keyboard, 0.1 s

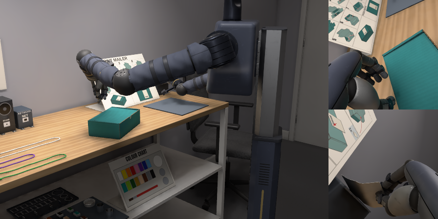R 14 451 2224, -19 37 91, -32 -90 30, 0, tips 16 45 122, 21 54 126, 7 53 125, -12 48 121, -28 50 109. L -286 405 1582, 0 100 0, -23 0 -97, 35, tips 15 -22 124, 21 -72 125, 4 -72 125, -13 -73 122, -27 -75 109. Base. Camera 1418, 0 28 96, 100 1 0

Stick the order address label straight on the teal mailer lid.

R> d5 r14 s6
